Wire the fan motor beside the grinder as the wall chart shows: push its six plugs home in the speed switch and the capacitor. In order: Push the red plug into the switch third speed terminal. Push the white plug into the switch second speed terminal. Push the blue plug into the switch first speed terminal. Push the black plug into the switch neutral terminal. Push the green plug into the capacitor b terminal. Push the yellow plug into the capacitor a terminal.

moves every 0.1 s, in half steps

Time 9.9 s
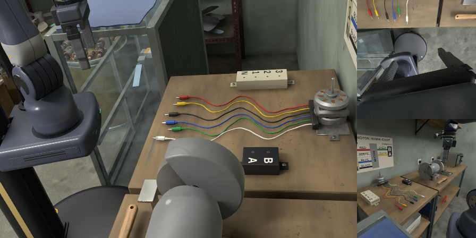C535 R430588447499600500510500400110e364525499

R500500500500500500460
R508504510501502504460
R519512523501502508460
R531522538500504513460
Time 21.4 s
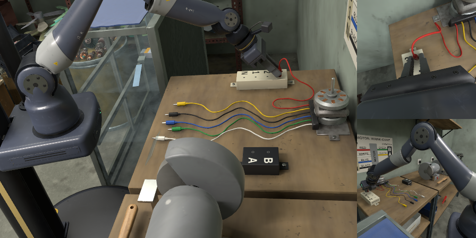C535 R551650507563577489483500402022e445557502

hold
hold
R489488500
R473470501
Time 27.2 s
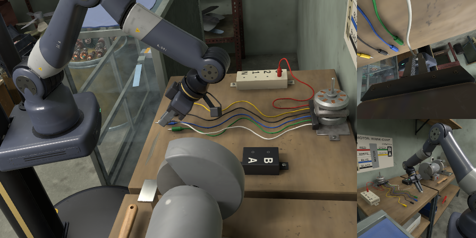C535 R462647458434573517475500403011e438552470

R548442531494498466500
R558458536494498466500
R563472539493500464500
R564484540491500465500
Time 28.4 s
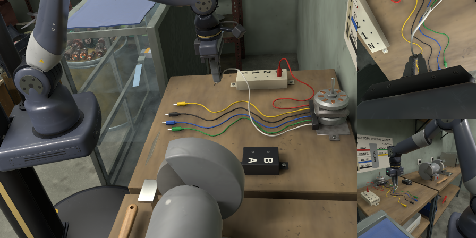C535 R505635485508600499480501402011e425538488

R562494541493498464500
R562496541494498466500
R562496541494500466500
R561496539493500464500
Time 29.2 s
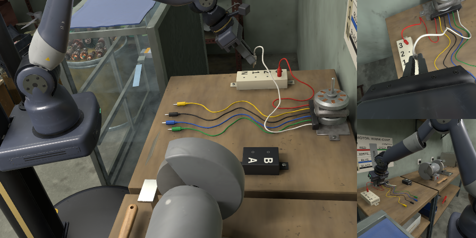C535 R533634504557582489482499402011e428541498

R555522535495500476500
R544536527497500486500
R530542517
R515536505
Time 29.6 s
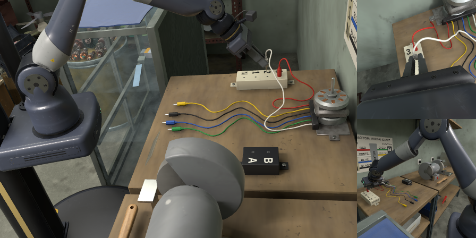C535 R542642509563576488482499402011e436548503

R504524500
R499512498
R497504499
hold
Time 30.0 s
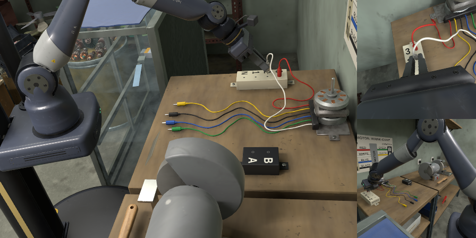C535 R542645509564576488482499402011e438550503

hold
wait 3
R499502496
R499506496502500499500
R497508497503500501500
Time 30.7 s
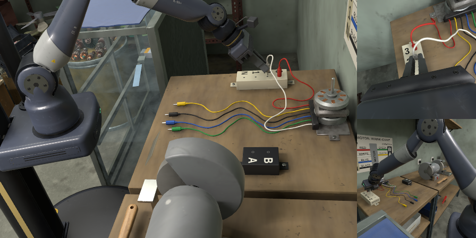C535 R542646509564576488482500402011e439550503

R497508499503500501500
R499510498
R499510498
R497512499
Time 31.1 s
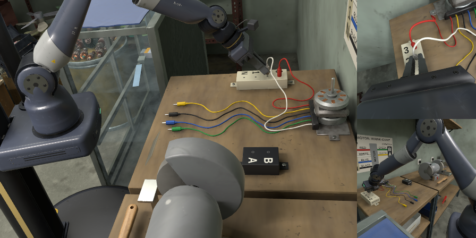C535 R542648509563577489482501402011e439551503

R499512498
R499514498
R499514498501500502500
R499518498
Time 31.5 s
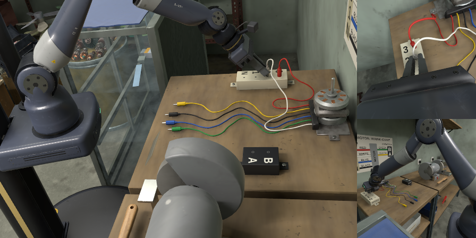C535 R542649509564576489482501402011e440551503

R499520498
R499524498500500504500
R499524498
R497522499
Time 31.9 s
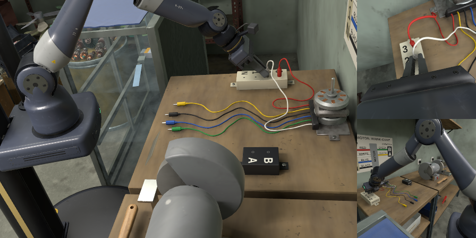C535 R542651509563577489482501402011e441552503

hold
hold
R499510496
R499498498501500502500
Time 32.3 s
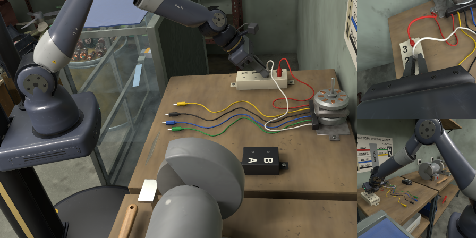C535 R542651509563577489482501402011e441552503

R499496498500500500500
hold
hold
R499496498500500500517
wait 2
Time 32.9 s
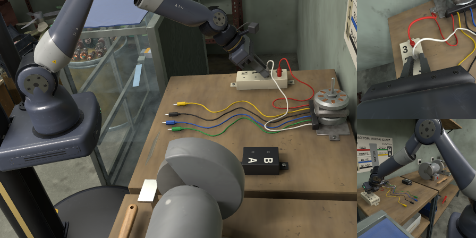C535 R543650509563577489483500402024e440552503

hold
R494496500
R479480501
R464464500
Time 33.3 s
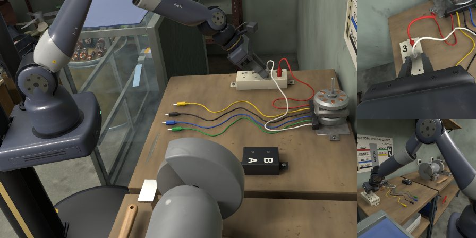C535 R541649509563577489482500402028e439550503

R451458495502500512500
R445464488503500526500
R441472483504500535500
R439482480506498538500
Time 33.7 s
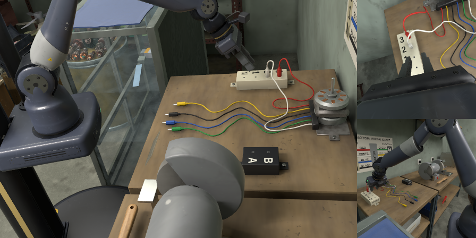C535 R529641507550586491482500402028e431543500

R440492475506498538500
R440498471506498538500
R442500470506500538500
R441500468506500538500
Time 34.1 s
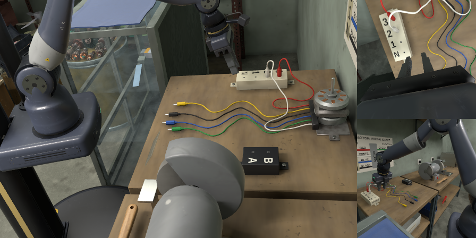C535 R517640501524597495484499401028e429541497

R441502468506498538500
R443502468506498538500
R443504468506500538500
R443502468506500538500
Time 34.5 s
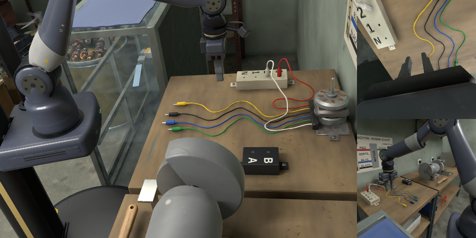C535 R504641495497600500485499401028e431542493

R441502468506498538500
R443502468505498537500
R443502468505500537500
R443502468506500538500
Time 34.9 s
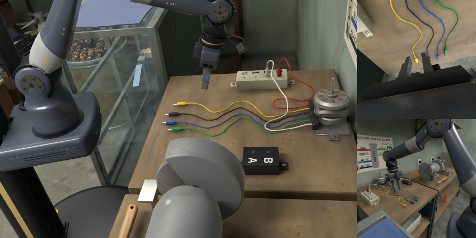C535 R493641489472596503486499401028e435546489

R444502469506498538500
R444502469505498537500
R444502469505498537500
R443504468504498539500
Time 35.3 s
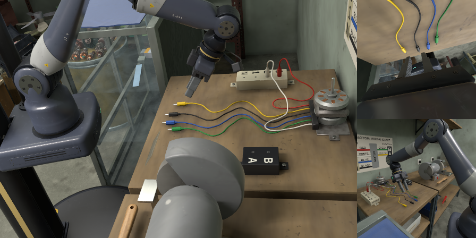C535 R480642482444582507487500401028e440550485

R444508469504498539500
R447514471504500535500
R452524473504500528500
R459532477502500523500
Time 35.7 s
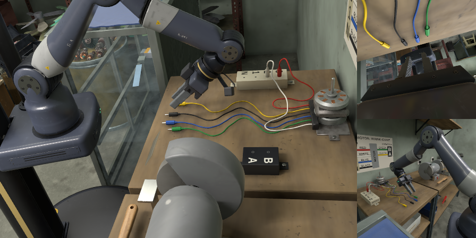C535 R469645475425565510487500401028e445557480

R474532486501498515500
R487528494
R495516498500500500500
R497506499
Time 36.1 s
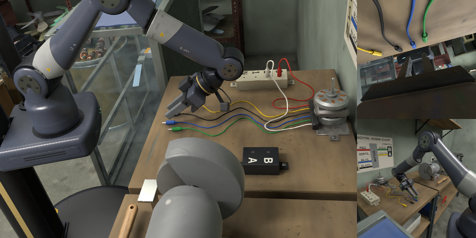C535 R465651473420560510488500401028e448561479

R498502501
hold
hold
R498510501499502498500
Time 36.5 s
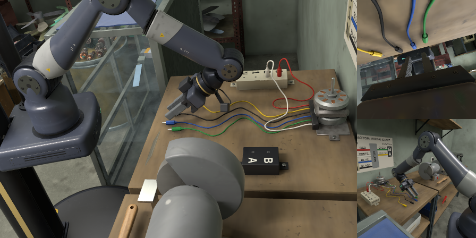C535 R465651473420560510488500401028e448561479

R498522501499504498500
R497528499
R497526499502502499500
R500520500
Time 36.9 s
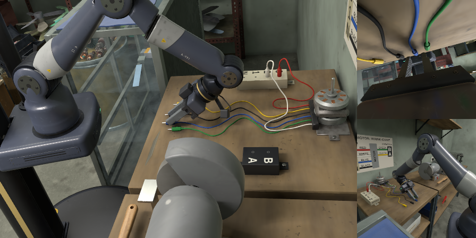C535 R465657474421560512486500401028e450564478

R500514500
R498508501
R497504499
hold
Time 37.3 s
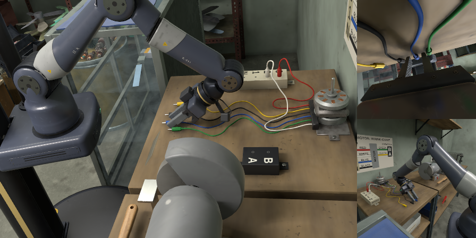C535 R465659474421560512485500401028e451565478

hold
R499500498500500500472
hold
hold
hold
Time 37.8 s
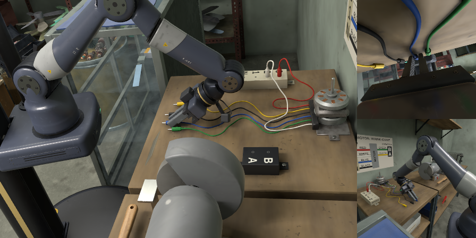C535 R465659473421560512485500401012e451565477

hold
hold
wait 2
R501478504499500496500
R507454506498500490500
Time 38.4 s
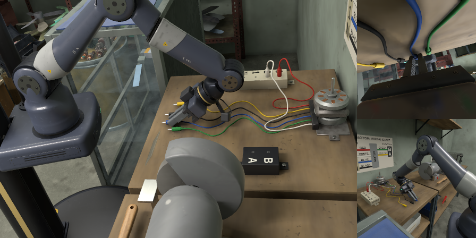C535 R465658474422561512485500401011e450564478

R514438508497500480500
R521432511495502470500
R532436518496502465500
R541444523495500463500
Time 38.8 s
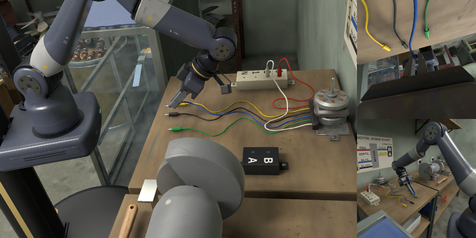C535 R471644476436576510485500401011e440550481

R548458527495500463500
R553468528495502463500
R556478531495502463500
R556486531495500463500
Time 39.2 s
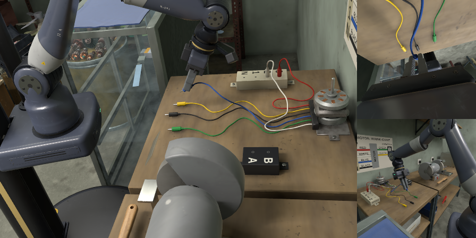C535 R482637482459591506484500401011e432543486

R556490531495500463500
R556492531495502463500
R554492531495502463500
R556494531494500462500
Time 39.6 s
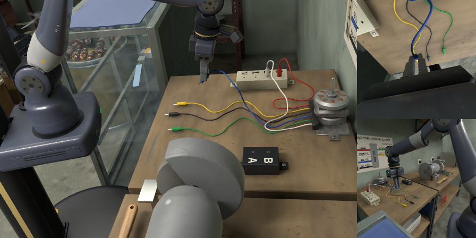C535 R493635488482598503483500401011e428540490

R557492532494500462500
R554494531495500463500
R554494531495500463500
R554494531495502463500
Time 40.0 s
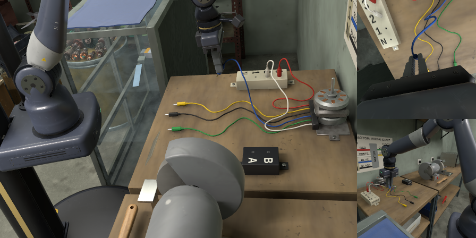C535 R508634496513599498484500401011e424538493

R552496532495502463500
R552496530493500462500
R552496530493500462500
R553498529495502463500
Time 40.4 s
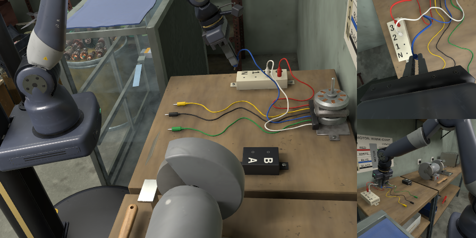C535 R518634502536593493483499401011e423538498

R551508528495502463500
R549518529496500465500
R541530523496498478500
R531542516
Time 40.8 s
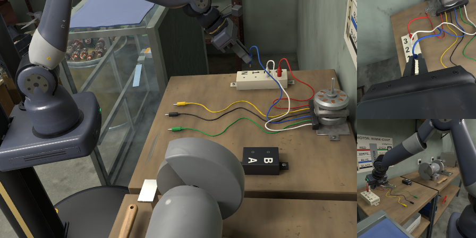C535 R530636509558581490482500402011e428541502

R519538506
R506528500
R499514498
R499506498
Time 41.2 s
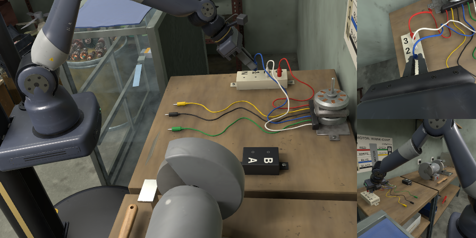C535 R533644511560580489483500402011e433545503

hold
hold
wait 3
R497502499502500499500
R497506497501500497500
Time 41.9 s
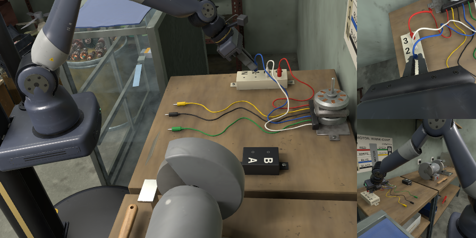C535 R533645511560580490483500402011e433545503

R497508497501500497500
R497506499
R497508499
R499508498
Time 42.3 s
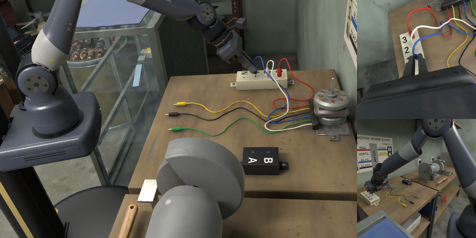C535 R533646510561579490483501402011e434546503

R499508498
R497510499
R497512499
R497514499
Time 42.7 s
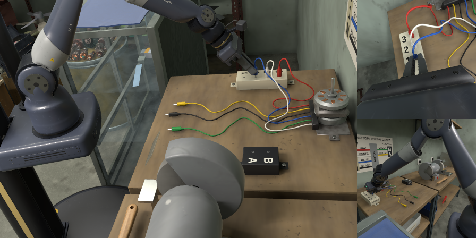C535 R533648510561579490483501402011e435546503

R497514499
R497514499
R497518499500500504500
R497522499
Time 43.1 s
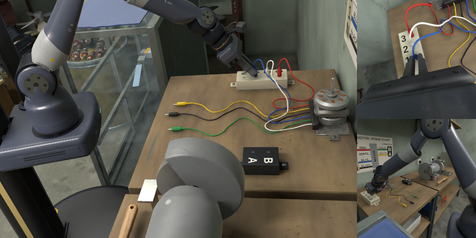C535 R533649510561578490483501401011e435547503

R497524499
R497522499501502504500
R497522499
hold
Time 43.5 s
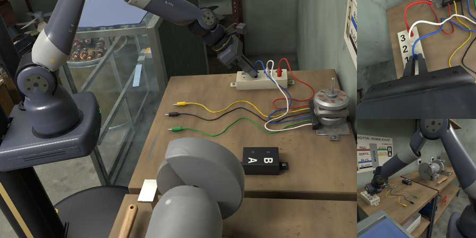C535 R533650510561578490482501402011e436548504

hold
R497510499501500504500
R497498499501500502500
R497496499
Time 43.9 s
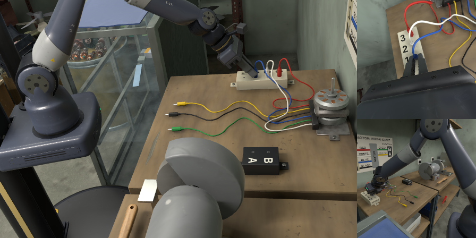C535 R533650510561579490482501402011e436547503

hold
hold
R497496499500500500517
hold
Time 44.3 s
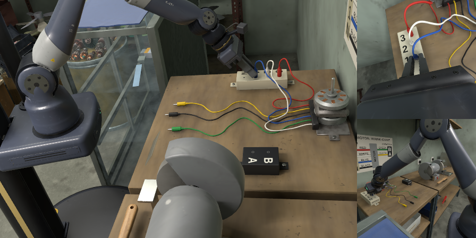C535 R533650510560579490482501402019e436547503

hold
hold
R489488500
R475472501
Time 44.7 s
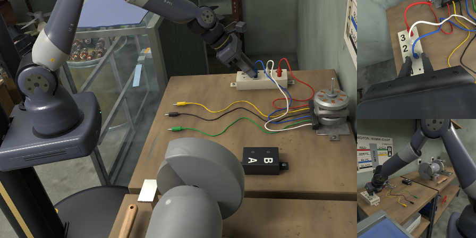C535 R532648510560579490482501402028e435546503

R461462497500500506500
R456462495503500520500
R452468490505498532500
R449478489505498537500
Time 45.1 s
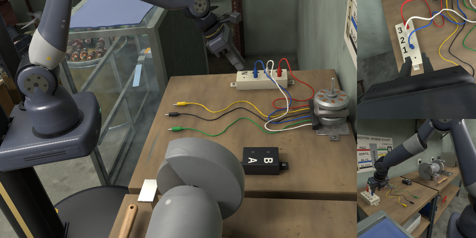C535 R522641509547588492483500402028e427540501

R447486483505498537500
R448490481505498537500
R449498476505498537500
R449502476505500537500
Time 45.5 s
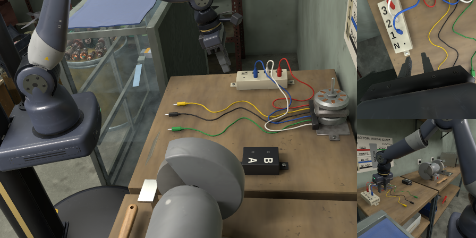C535 R511639505522598496484500401028e426539498

R449502476505500537500
R451502476505498537500
R450502474505498537500
R450502474505500537500
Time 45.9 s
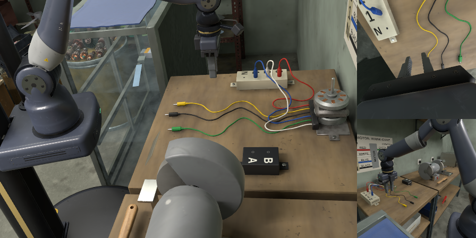C535 R500640500494600500485499401028e428541495

R451502476505500537500
R452502475505498537500
R452502475506498534500
R451502476504500535500
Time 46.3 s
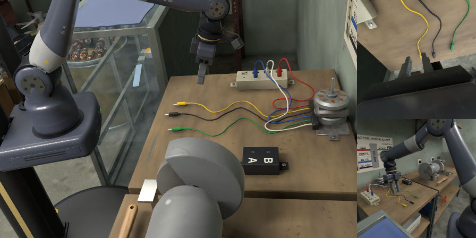C535 R489640495468595504486500401028e433544492

R451502476505498537500
R451504476505498537500
R451504476505498537500
R452504475505500537500
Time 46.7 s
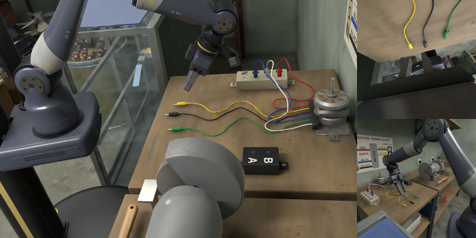C535 R479641490443582507487500401028e438549489

R453508477504500535500
R455514476504498535500
R458520477504498533500
R463530481504498528500
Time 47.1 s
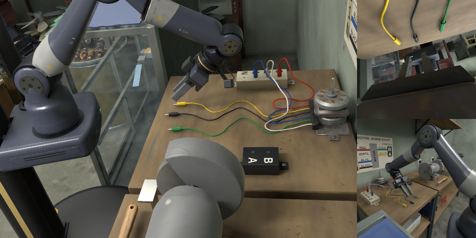C535 R470645485425565510488500401028e445556486

R472534487502500518500
R484532491501500508500
R494522496
R497512499
